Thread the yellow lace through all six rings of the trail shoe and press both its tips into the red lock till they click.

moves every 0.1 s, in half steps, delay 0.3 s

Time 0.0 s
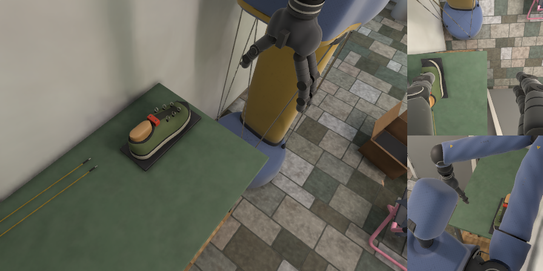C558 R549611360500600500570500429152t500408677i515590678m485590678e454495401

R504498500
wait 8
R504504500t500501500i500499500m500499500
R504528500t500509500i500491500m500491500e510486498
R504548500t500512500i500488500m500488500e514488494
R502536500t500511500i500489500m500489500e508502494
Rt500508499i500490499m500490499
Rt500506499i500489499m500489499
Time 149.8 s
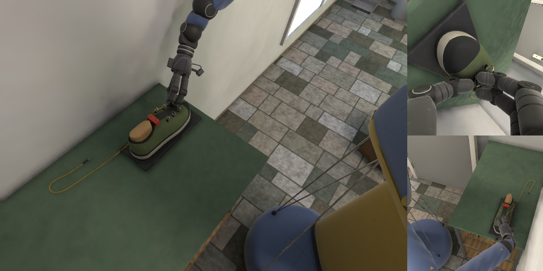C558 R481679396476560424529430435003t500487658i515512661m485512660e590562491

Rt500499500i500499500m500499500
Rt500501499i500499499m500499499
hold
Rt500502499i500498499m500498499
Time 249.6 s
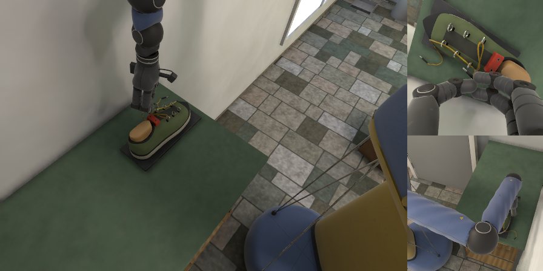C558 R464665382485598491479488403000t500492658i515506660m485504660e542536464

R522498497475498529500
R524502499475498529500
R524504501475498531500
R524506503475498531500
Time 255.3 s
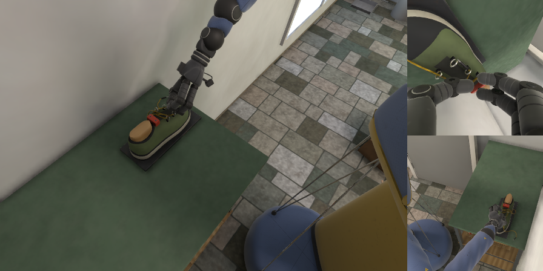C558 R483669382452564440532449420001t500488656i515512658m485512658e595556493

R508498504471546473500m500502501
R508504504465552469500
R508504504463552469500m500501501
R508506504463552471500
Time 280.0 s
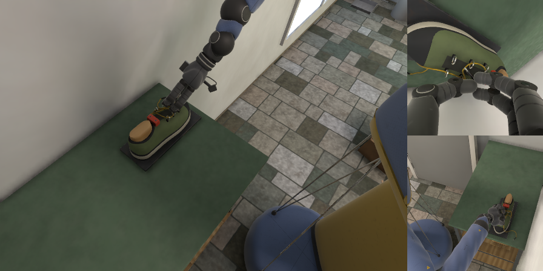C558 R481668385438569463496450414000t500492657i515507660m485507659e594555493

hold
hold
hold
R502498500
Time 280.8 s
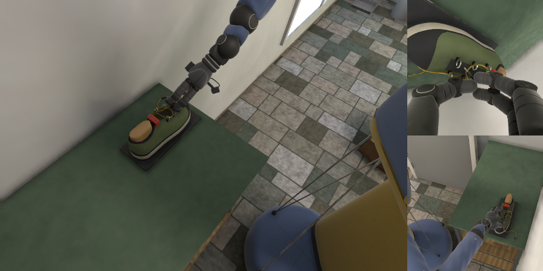C558 R482669387433562459500445416000t500492657i515507660m485507659e599557494

R496478496506502488500
R494474496506504486500
R494474498509506482500
R492470502511506480500
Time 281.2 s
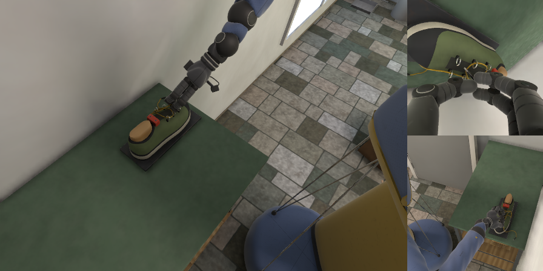C558 R481668387435565461497447416000t500492657i515507660m485507659e599558494

R490468504511510478500
R490468506511516476500
R488464508513520474500
R484464509513520472500i500498499e423458470
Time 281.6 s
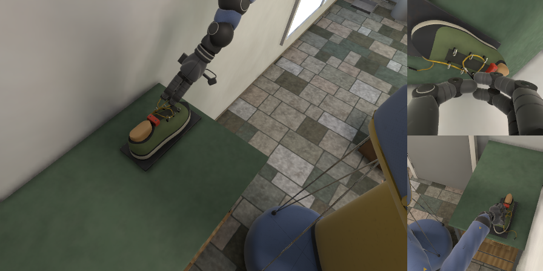C558 R480662388442575468487453413000t500492657i515507660m485507659e594554493

R482472511513522472500e415458465
R481478515513524472500e417460461
R479484517511524472500
R477488521509526472500m500499500
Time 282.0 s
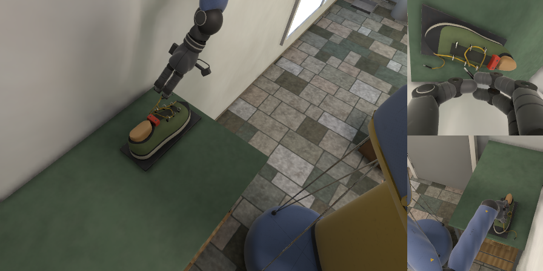C558 R477656391454587481467463413000t500492657i515507660m485507659e581547489

R477492521507526474500
R481498517507524476500
R488510512505522480500
R492524508502516486500
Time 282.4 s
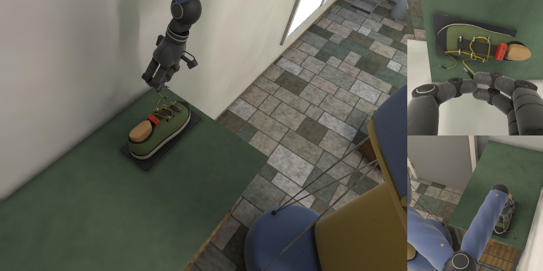C558 R472653396469595494445477420000t500492657i515507660m485507659e566539481

R496530504502512492500
R498526502502508494500e482508489
R502514498e490502494
R502502496500502500500
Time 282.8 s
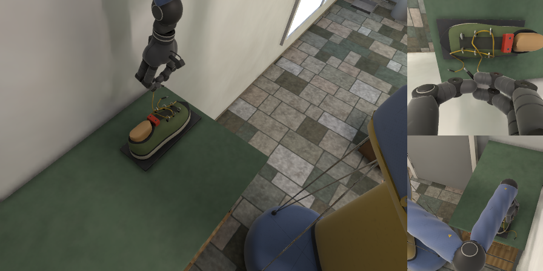C558 R470657399481598499432486428000t500492657i515507660m485506659e556538475

hold
hold
hold
hold
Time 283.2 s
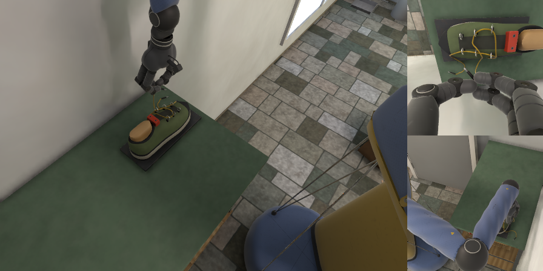C558 R469660399482598500429487430000t500492657i515507660m485506659e553539473

hold
hold
hold
hold
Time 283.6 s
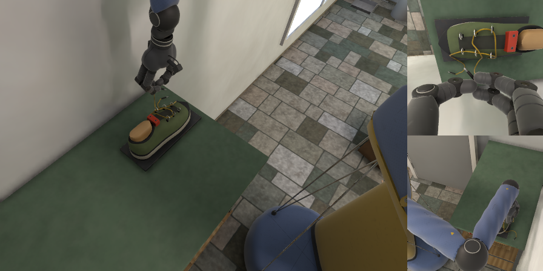C558 R469660399482598500429487430000t500492657i515507660m485506659e553539473

hold
hold
R506500490500494508500
R513506482499488516500
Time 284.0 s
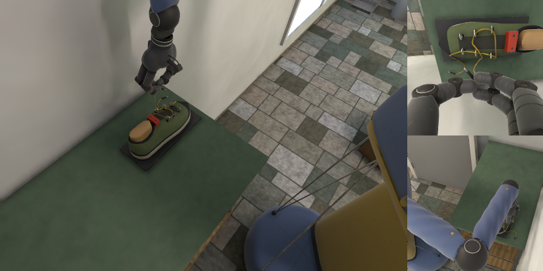C558 R469660399482598500429487430000t500492657i515507660m485506659e553539473

R517508477499482520500
R519510475497480524500
R521510477495478528500
R523510477493476532500
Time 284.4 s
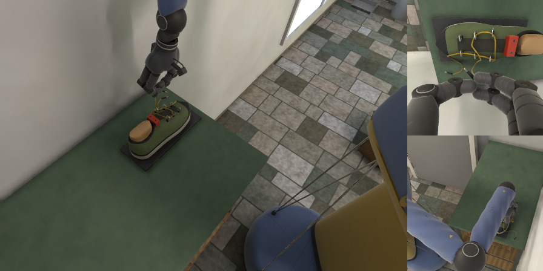C558 R471662397475597498435482426000t500492657i515507660m485506659e556540475

R523508479491476532500
R521508483489476532500e593532545
R521508483489476532500
R520508485489476532500
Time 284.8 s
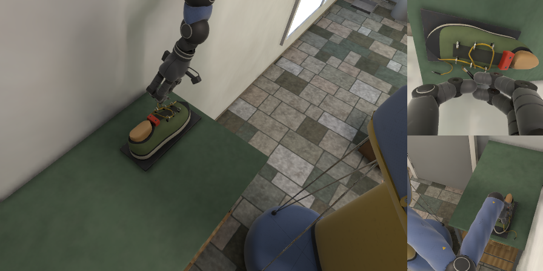C558 R474665392457590490453469417000t500492657i515507660m485506659e567546482

R520508489487476532500
R520510493485476530500
R520510497485478530500
R520510499487480528500
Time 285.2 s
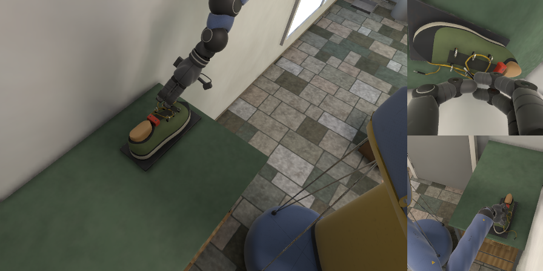C558 R478667388442578475477455414000t500492657i515507660m485506659e584553490

R514506500491486518500
hold
hold
hold
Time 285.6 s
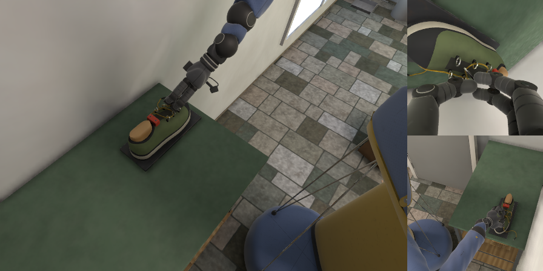C558 R481669387434564460499446416000t500492657i515507660m485506659e598559494

R504500498500500498500
R506504498502500496500
R506506500502498496500
R508506500502498498500
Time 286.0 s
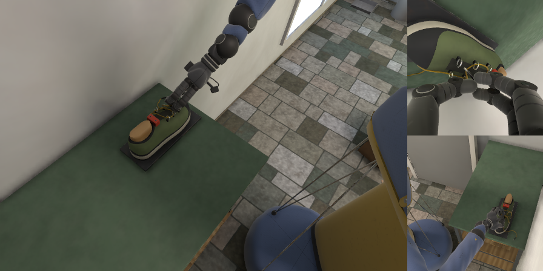C558 R481669387434562458501445417000t500492657i515507660m485506659e600559494

R508506500504500498500
R508508500506498498500
R508506498514492498500
R506504494520486499500
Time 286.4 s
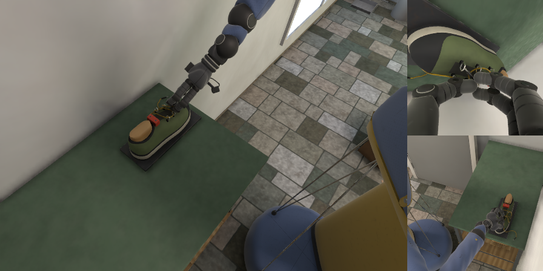C558 R483671388435564459500446416000t500492657i515507660m485506659e600559494

R504500494514490500500
hold
hold
hold
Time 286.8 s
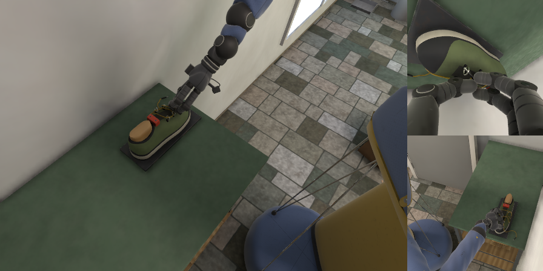C558 R484673387439569461506455411000t500492657i515507660m485506659e598559494

hold
R502500496510494498500
R504502494518488499500
R506502496518482499500
R508502500516478501500
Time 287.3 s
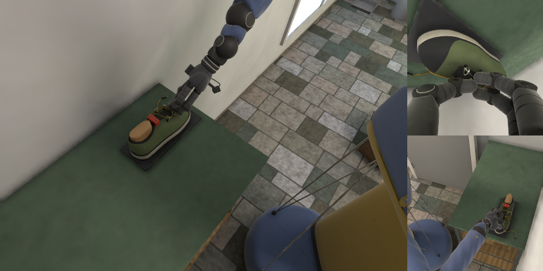C558 R484673387439570462506456410000t500492657i515507660m485506659e598559494

R508502502514476502500
R510502504510476502500
R506500502506486502500
hold
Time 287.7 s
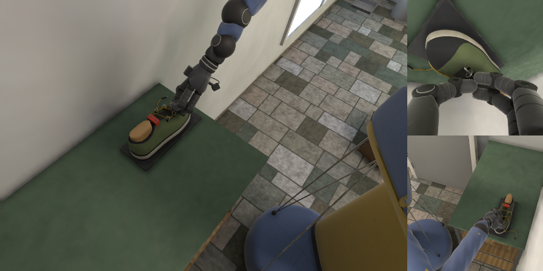C558 R485675387445574463520468407000t500492657i515507660m485506659e595558493

hold
R502498498t500502499i500497499m500498499
Rt500503499
Rt500502499i500498499m500499499
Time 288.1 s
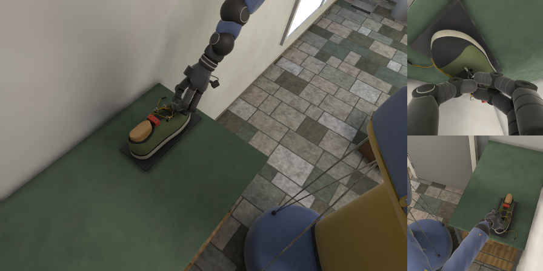C558 R486675388447575461528472408000t500492657i515507660m485506659e596557493

Rt500500499i500500499m500501500
Rt500498500i500501500m500502500
Rt500497500i500503500m500503500
Rt500495500i500504500m500504500
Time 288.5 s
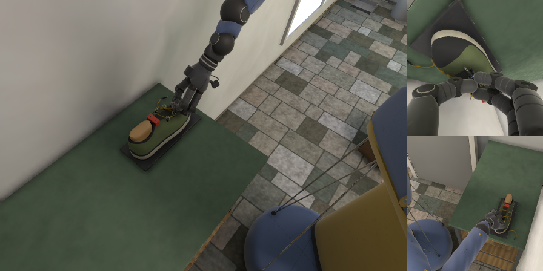C558 R486675388447575461528472408000t500492658i515507660m485506659e596557493

Rt500491501i500508500m500508500
Rt500490501m500507500
Rt500492502m500505501
Rt500498501
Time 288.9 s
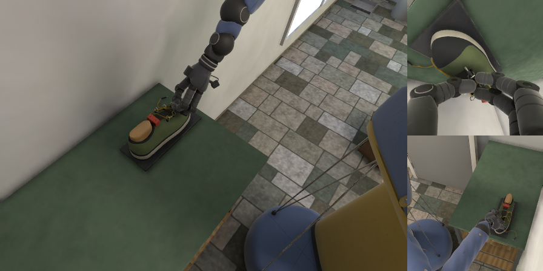C558 R486675388447575461528472408000t500489657i515510659m485509659e596557493

Rm500501501
Rt500502500
hold
hold
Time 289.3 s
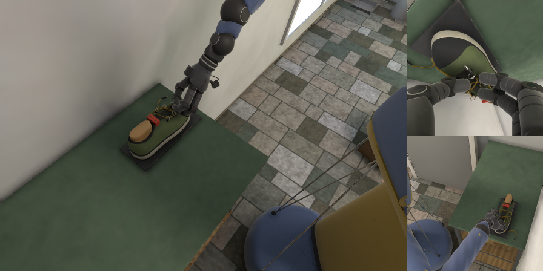C558 R486675388447575461528472408012t500481659i515516660m485515660e596557493

R506492500498500504500t500501499m500499500
R510488502496502510500t500503498i500498499m500498499
R516494509493506518500t500501500i500499500m500499500
R518502511489508522500t500504499i500497499m500497499
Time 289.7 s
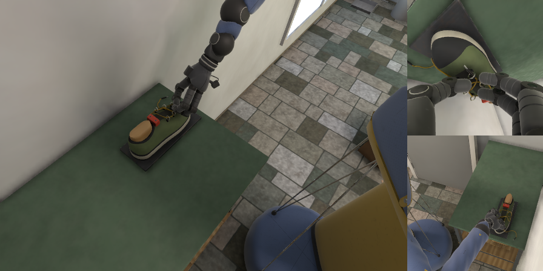C558 R486675388447575460528472408011t500482659i515516660m485516660e596557493

R518510509489508522500t500506497i500495498m500495498
R514514506491508520500t500500501i500499501m500500501
R508510502494506512500m500501501
hold
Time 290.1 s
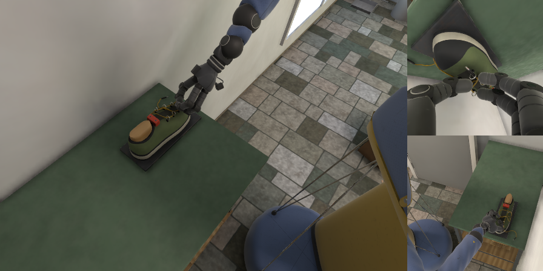C558 R489675390436565459528470409006t500485658i515514659m485513659e604559495

Rt500499501
R502498498500500502500
Re496494500
hold
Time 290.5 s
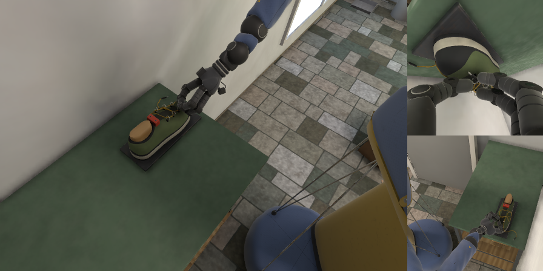C558 R490677391431560459527469409006t500485659i515513660m485513660e606562496

hold
R500500496494496510500
R496502496487494518500
R496504498485494518500
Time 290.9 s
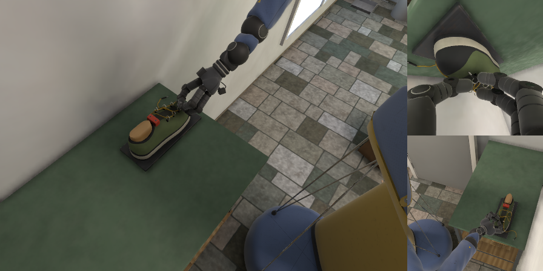C558 R490677391430559459527469409006t500485659i515513660m485513660e605561495

R496504498489496516500
R496504498494498510500e500520498
R498502498
hold
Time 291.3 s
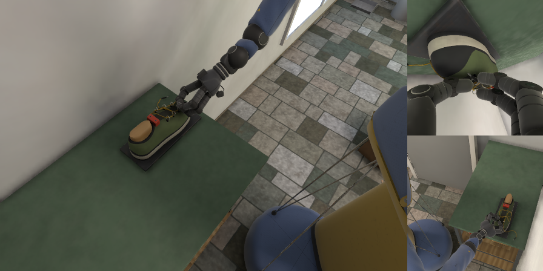C558 R489678390427548452534465413006t500485659i515513660m485513660e605564495

R500498498
Ri500501500
Rt500505500i500495500m500495500
hold
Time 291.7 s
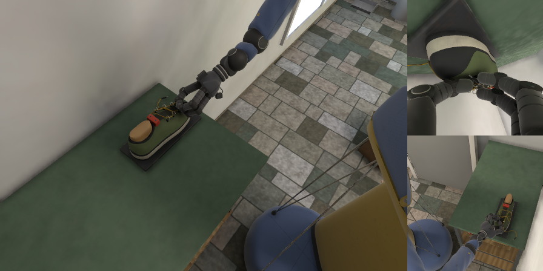C558 R488678390426545450536464414006t500485659i515513660m485513660e605566495

Rt500505500m500495500
Rt500500499i500499499m500501500
Rt500503498i500497498m500499499
Rt500503497i500496497
Rt500504498i500496498m500498499
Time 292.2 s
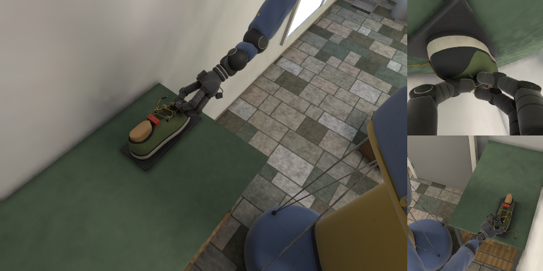C558 R488678391426545451536464414000t500488660i515512661m485509660e605566495

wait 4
R502496498
hold
hold
hold
Rt500503498
R502494498
hold
hold
R502496498
hold
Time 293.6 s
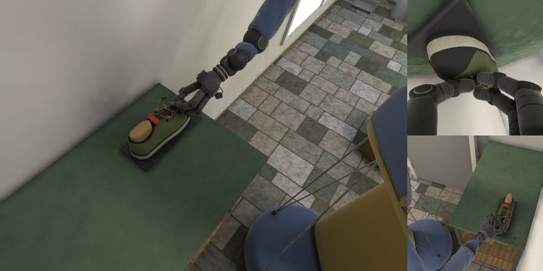C558 R488678391426545451536464414000t500488659i515512660m485508659e605566495

Ri500499500
Rt500502499
hold
Rm500499500
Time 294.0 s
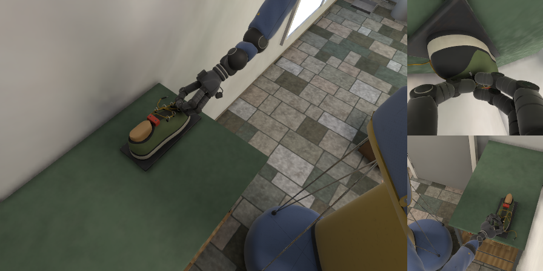C558 R488678391426545450536464414000t500489658i515509659m485508659e605566495

R504496498
hold
Rt500502499
Rt500502499i500499500
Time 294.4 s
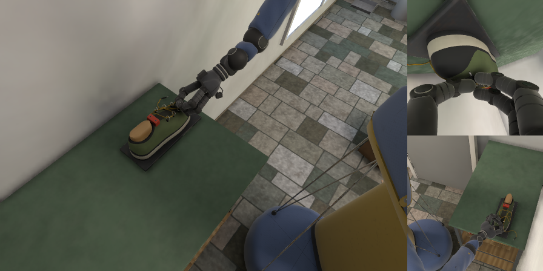C558 R488678391426545450536464414000t500489658i515508659m485508659e605566495

hold
hold
R500496498510510494500t500502499m500499500
R500496496520518489500t500503499i500498500
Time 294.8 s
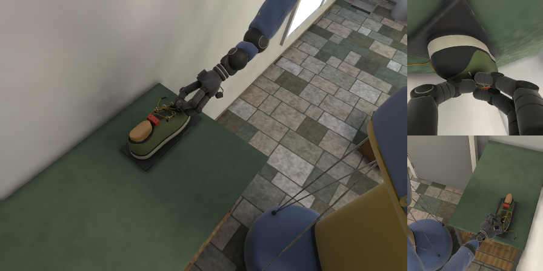C558 R488678391426545450536464414000t500490658i515508659m485507659e606566495

R502494494522520485500i500498499m500498499
R502494496520518487500t500501500m500499500
R500494496514512492500t500502499
R502496498506504496500
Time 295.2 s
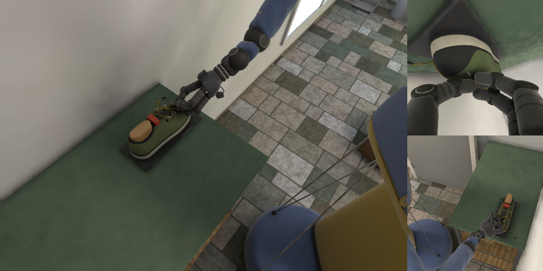C558 R488678391425551459528469409000t500491657i515508659m485506659e605565495

hold
R502498498
hold
hold
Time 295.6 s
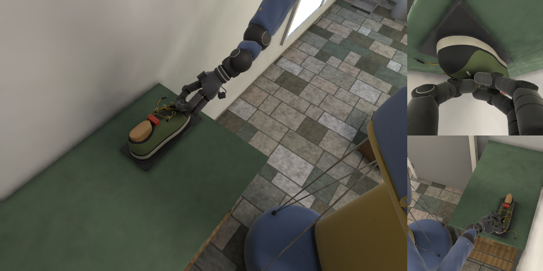C558 R488678391425560471518477404000t500491658i515508659m485506659e603565494

hold
R502496496
hold
R502498496
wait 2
R504496498504508496500
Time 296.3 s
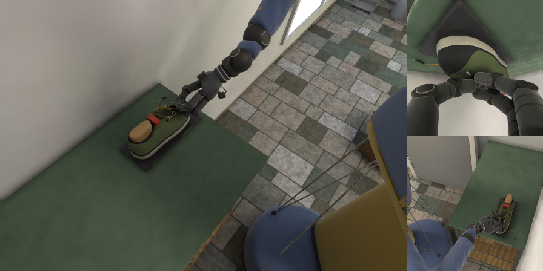C558 R488678391425560471518477404000t500491658i515508659m485506659e602565494

R506494498508516494500
R504494496512518492500
R504496496514516490500
R506496498516514491500
R506496498516512491500
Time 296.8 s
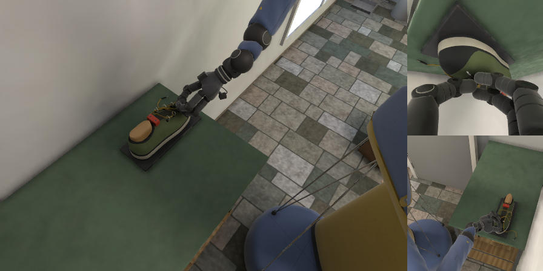C558 R489677391425562477513479403000t500491658i515508659m485506659e601565494

R506496498516510491500
R506496498516508493500
R506496498516506493500
R506496500514506492500
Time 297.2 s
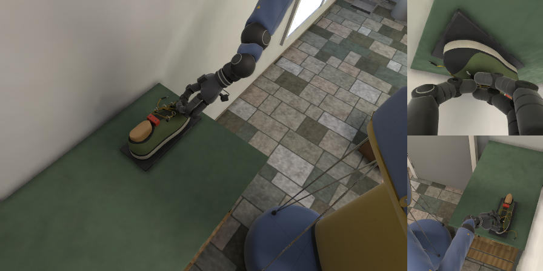C558 R490677391428569492501489401000t500491658i515508659m485506659e594565492

hold
R502496498504502498500
hold
hold
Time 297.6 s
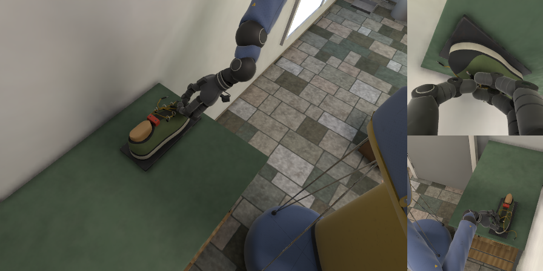C558 R491677392432573503496500400000t500491658i515508659m485506659e586565490

R500500496502504508500
R500502496503508516500
R504502498503508516500
R504500498503508516500e510546496
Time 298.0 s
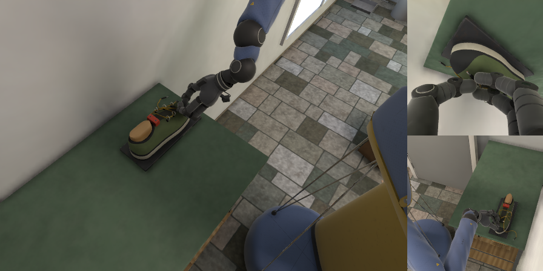C558 R491677392432573504496502400000t500491658i515508659m485506659e584565489

R504500498504506512500t500501500
R504500502502504508500
hold
hold
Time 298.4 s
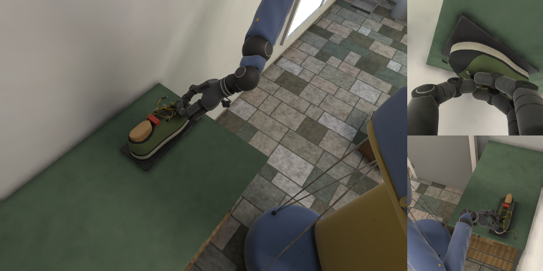C558 R491678392425566510490503401000t500491658i515508659m485506659e585572488

Ri500498499
R502496496500500500500
R504498498498500496500
R506498500498500494500
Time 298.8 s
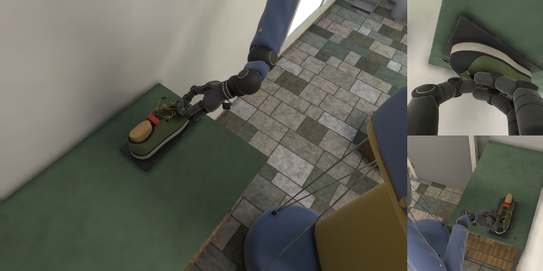C558 R491678392424563512488504401000t500491658i515508659m485506659e585575488

R508500502498500494500
R510500502498500496500
R510498502498500496500
R510498502498502498500
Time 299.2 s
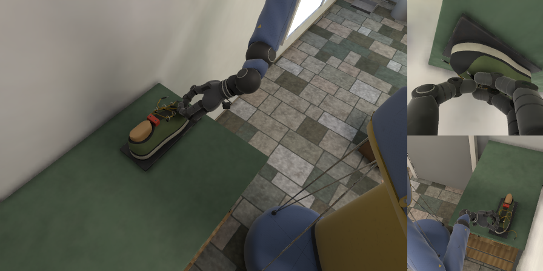C558 R491678392425565511488503401000t500491658i515508659m485506659e586573488

R510500506498502498500
R514502506498502496500
R516498509498502494500
R518498511496502492500
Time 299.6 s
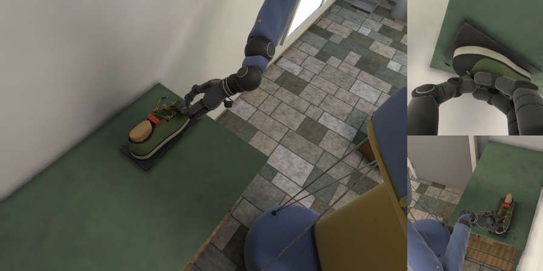C558 R493679393427567511487502401000t500491658i515508659m485506659e588572489

R520498513496502490500
R522496513494504488500
R524492515495504484500
R528488513493504480500
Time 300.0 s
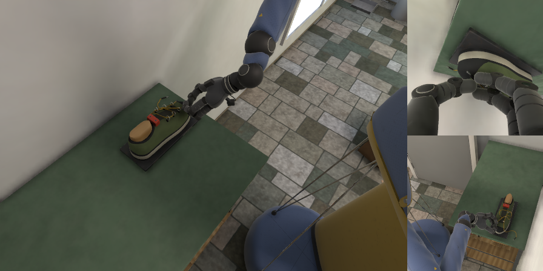C558 R496679396430570510486500401000t500491658i515508659m485506659e591569491

R526476513493506478500
R526468513493508476500
R526460515491508474500
R529458517491508472500
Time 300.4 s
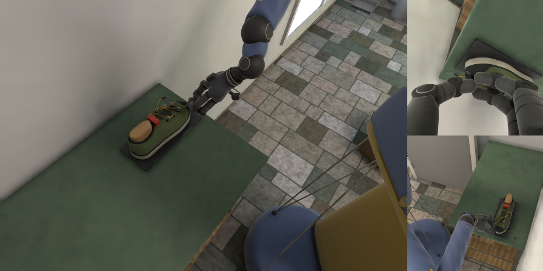C558 R501678399437578508483497401000t500491658i515508659m485506659e593565492

R533460521491508470500
R537464525491508472500
R541466527491508474500
R543470529493508474500
